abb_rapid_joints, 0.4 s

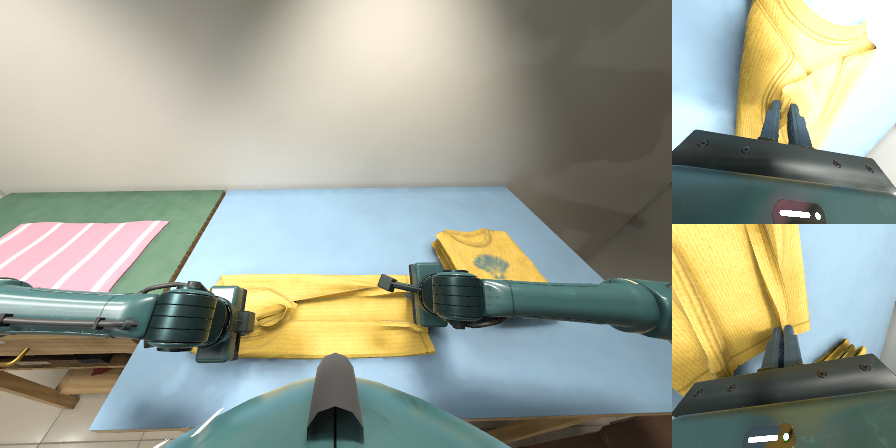R joints 64 52 -93 132 -151 80 -3, 410 -172 157, 55 0 -83, 83 1 55, 4. L joints 73 57 -103 142 39 -82 3, 334 184 162, 40 0 -92, 92 1 40, 12. Torso joints 359. Base. Head 0 41. Camera 113 0 625, 75 0 -66, 0 -100 0
T_ROB_R: MoveAbsJ [64.5,52.4,-93.5,131.9,-151.5,79.7,-3.5], vmax, fine, tool0;
T_ROB_R: g_MoveTo 3.7;
T_ROB_L: MoveAbsJ [73.4,56.9,-103.0,142.4,39.2,-81.8,3.0], vmax, fine, tool0;
T_ROB_L: g_MoveTo 12.3;
Set_torso [359.3];
Set_base [0.0,0.0,0.0];
Set_head [-0.1,41.3];

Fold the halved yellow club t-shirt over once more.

T_ROB_R: MoveAbsJ [64.6,52.6,-93.3,132.2,-150.9,79.8,-3.5], vmax, fine, tool0;
T_ROB_R: g_MoveTo 9.3;
T_ROB_L: MoveAbsJ [73.4,56.8,-102.8,142.6,39.9,-82.0,3.0], vmax, fine, tool0;
T_ROB_L: g_MoveTo 9.3;
Set_base [-0.1,0.0,0.0];
